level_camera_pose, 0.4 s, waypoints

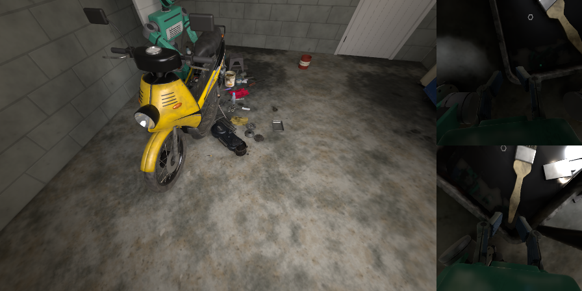R -325 1357 1867, 25 97 6, 35 -3 -94, 28. L -299 1357 2032, 22 97 -14, -21 -9 -97, 28. Base. Camera 1423, -2 78 62, 100 3 0
R419839717525597506535497406028 L425839758522597486479491403028 B500500500

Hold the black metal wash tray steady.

L425839758522596486479491403028 B412500501
